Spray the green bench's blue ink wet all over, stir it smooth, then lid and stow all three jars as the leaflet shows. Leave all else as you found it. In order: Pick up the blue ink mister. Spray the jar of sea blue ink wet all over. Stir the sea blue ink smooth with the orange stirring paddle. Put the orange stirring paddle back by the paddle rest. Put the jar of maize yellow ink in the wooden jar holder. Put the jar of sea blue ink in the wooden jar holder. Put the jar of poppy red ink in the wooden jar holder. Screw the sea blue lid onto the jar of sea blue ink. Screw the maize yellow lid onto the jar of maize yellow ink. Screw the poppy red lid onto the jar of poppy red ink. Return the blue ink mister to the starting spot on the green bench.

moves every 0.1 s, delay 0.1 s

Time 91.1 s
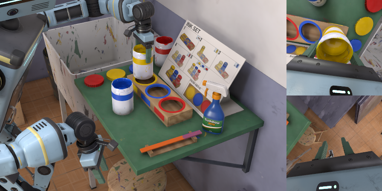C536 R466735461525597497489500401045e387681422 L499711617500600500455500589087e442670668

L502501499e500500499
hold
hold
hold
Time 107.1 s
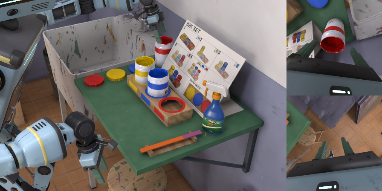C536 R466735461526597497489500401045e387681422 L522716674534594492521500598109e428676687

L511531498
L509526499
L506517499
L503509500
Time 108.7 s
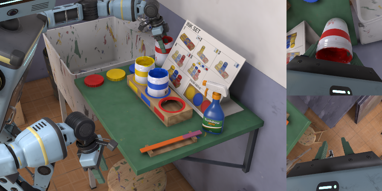C536 R466735461526597497489500401045e387681422 L527730673534594493521500598084e432682683

hold
hold
L500495500
L500489500e499492501
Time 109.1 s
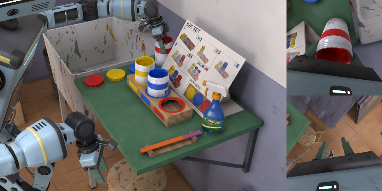C536 R466735461526597497489500401045e387681422 L527730673534594493521500598084e432682683

L499475499e500486501
L496462497
L493450494
L490447492
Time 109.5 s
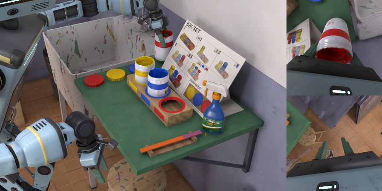C536 R466735461526597497489500401045e387681422 L526719673533594493521499598084e431677683

L488444491500501499500
L487444490e497477502
L486443490500501500500e498474499
L487445488499502500500e500476496
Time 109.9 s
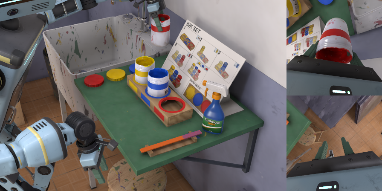C536 R466735462525597497489500401045e387681422 L521695669534594493522499598084e430668685

L488450483e501480495
L490457478500501499500e503481492
L494468468500502500500e506485488
L497480457500502500500e508489486
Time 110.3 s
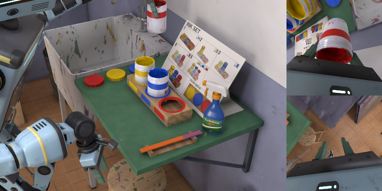C536 R466735462525597497489500401045e387681422 L516676661534594492524500597084e430659682

L499489449500502500500e511491483
L500495445500502500500
L501498444500502500500
L501497443500503499500
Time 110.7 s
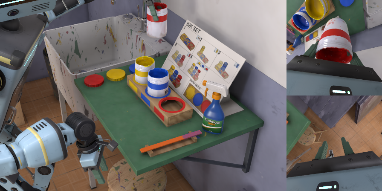C536 R466735461525597497489500401045e387682422 L516673639533594491527500596084e435656675

L501499444
L501498444500503500500e514493470
L501497444500503500500e513491467
L501497444500503500500e513494464
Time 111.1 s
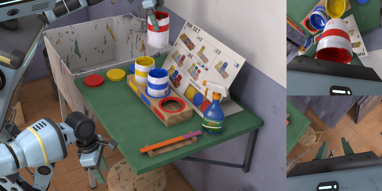C536 R466735461526597497489500401045e387681422 L517673614533594490531500595084e442654663

L501499444500503500500e512495462
L501498443500504499500e510493460
L501498444500504500500e508494456
L501499444500504500500e505496455
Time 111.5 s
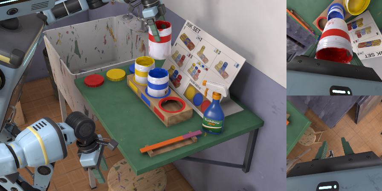C536 R466735461525597497489500401045e387681422 L517673590532594488536500593084e447652647

L502500445500504499500e504496452
L503506449500504499500e502498453
L506518459500505500500
L510527471500506500500
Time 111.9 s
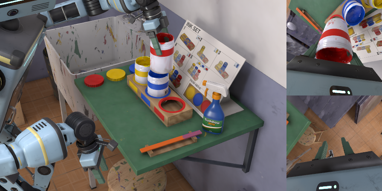C536 R466735461525597497489500401045e387682422 L519676567531594486541500591084e449651626

L513536487500505500500
L515545500500505500500
L516548510500505500500
L514548513500505500500
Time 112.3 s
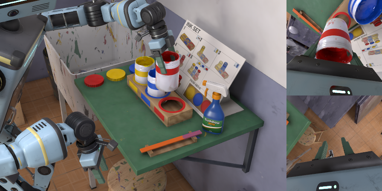C536 R466735461526597497489500401045e387682422 L525693561530594483549500587084e450659619

L511543511e504522507
L508536507500502500500e502517503
L504523504500502500500e501511502
L501514503e501507502
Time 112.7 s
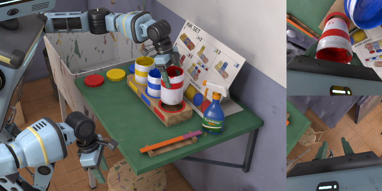C536 R466735461526597497489500401045e387681422 L530711565530594482553500585084e452669621

L500503501
hold
hold
hold
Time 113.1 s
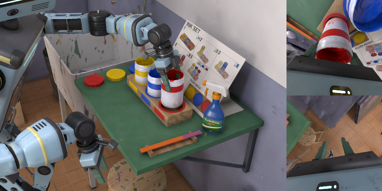C536 R466735461526597497489500401045e387681422 L530714566529594482553500585084e452672622

L499498500
L500499500
L500502499
L500505499
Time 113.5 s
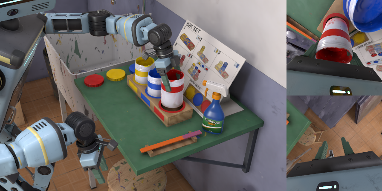C536 R466735461526597497489500401045e387681422 L530714566529594482553500585084e452672622

L500508499
L500512500
L499516501
L499519501
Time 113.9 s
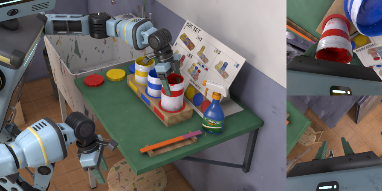C536 R466735461526597497489500401045e387681422 L530719565529594482553500585084e452674621

L499517500
L499512500
L499506500
L499502500
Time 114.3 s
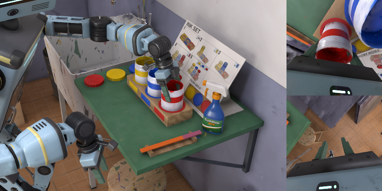C536 R466735461526597497489500401045e387681422 L530727565529594482553500585084e452679622

L499500500
hold
hold
hold
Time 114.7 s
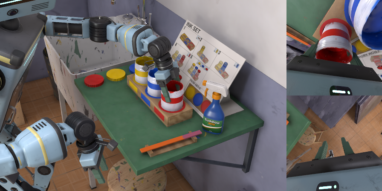C536 R466735461526597497489500401045e387681422 L530727565529594482553500585084e452679622

L499500500500500500522
L500501500
hold
hold
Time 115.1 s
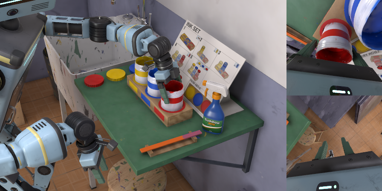C536 R466735461526597497489500401045e387681422 L530727565530594482553500585106e452679622

hold
hold
hold
L500497500
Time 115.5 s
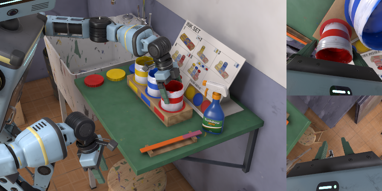C536 R466735461526597497489500401045e387681422 L530727565529594482553500585106e452679622

L500493500
L499480501
L498465502500501500500
L496460509501503501500e499477508
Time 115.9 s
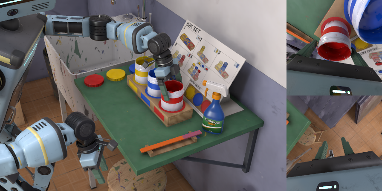C536 R466735461526597497489500401045e387681422 L530721566530594482553500585106e453677622

L492464518501505502500e500479518
L487472530502508503500e499486532
L483479540502512504504e497492542
L480485546503514504500e495495545
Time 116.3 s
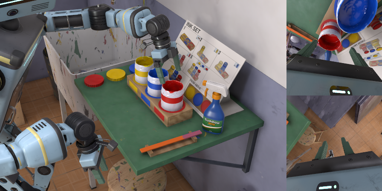C536 R466735461526597497489500401045e387681422 L525707575525595482562499579106e452669630

L479489548503514504500e491497547
L478493549503514504500
L478497551504514504500
L478498551504515503500
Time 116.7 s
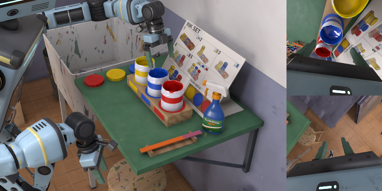C536 R466735461526597497489500401045e387682422 L516703596517597482577499564110e449668650

L478501551504515504500
L478502551504514504500
L478503550504514503500e482501534
L479510548504515503500e479502533
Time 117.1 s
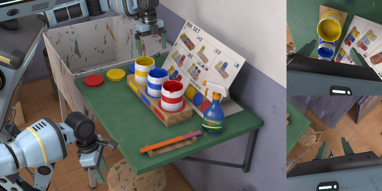C536 R466735461526597497489500401045e387681422 L507703618509598485589499546110e442669667

L481517546504515503500
L484527541505515502500
L486535536505514502500
L487540532505514501500
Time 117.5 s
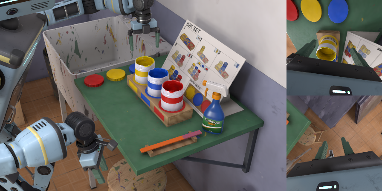C536 R466735461526597497489500401045e387681422 L499712637503599490597499525110e434672680

L487544530505514501500
L488544528505514501500
L489542527504513501500e485511514
L491534522503511500500
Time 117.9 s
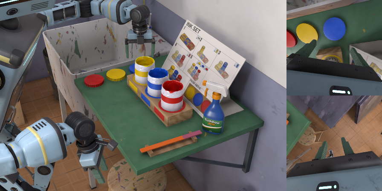C536 R466735461526597497489500401045e387681422 L494730650500600497600500504110e427680688

L494522515502507500500
L497511507502504500500
L499505503
hold
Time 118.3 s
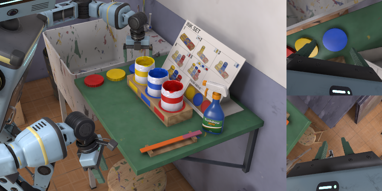C536 R466735461526597497489500401045e387681422 L492739655500600500600500494110e423682691

hold
L500500500
L501503500
L501507501
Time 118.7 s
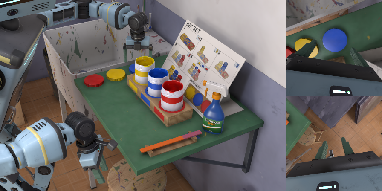C536 R466735461526597497489500401045e387681422 L492739656500600501600500494110e423682691

L501515501
L502521501499500500500
L501522501
L501518501
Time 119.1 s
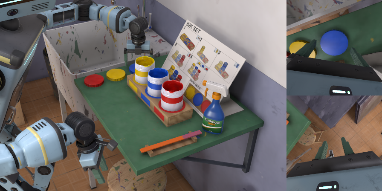C536 R466735461526597497489500401045e387681422 L492746656500600500600500495110e424685690

L500513500
L500507499
hold
hold
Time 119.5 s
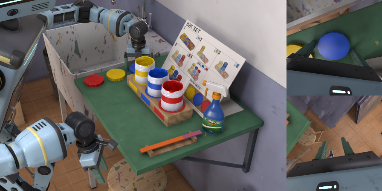C536 R466735461526597497489500401045e387681422 L493751656500600500600500494110e424687690

L500500501500500500460
L500500501500500500460
L500500500500499500460
L500500500500500500490
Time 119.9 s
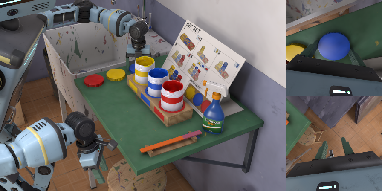C536 R466735461526597497489500401045e387681422 L493751656500600500600500495094e424687690

L500500500500500500490
L500500500500500500490
hold
hold
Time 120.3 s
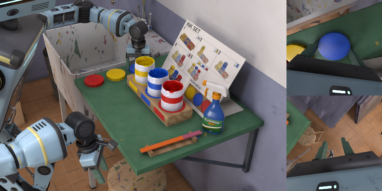C536 R466735461526597497489500401045e387681422 L493751656500600500600500495094e424687690

hold
hold
L500495500
R500500502500499500500 L500490500500499500500
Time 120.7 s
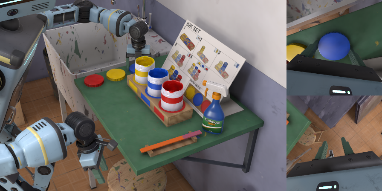C536 R466735461526597497489500401045e387681422 L492751656500600500600500495094e424687690

R500501510502495500500 L501481498500496500500
R501503521505490499500 L501474497500493500500
R502505536509482498500 L502471495500487500500e503487499
R501506550512475498500 L502472493500480500500e504487498
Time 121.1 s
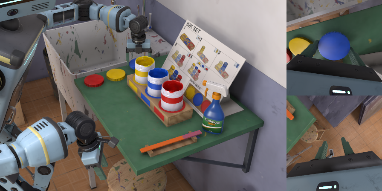C536 R467736468526596505500505400045e388682422 L493742655500600500600500503094e424685690

R498505561515470497500 L503473491500476500500e506489496
R496503567517468497540 L503474491500474500500
R492501568518468496540 L504474491500473500500
R489499567520470495540 L504473490500471500500
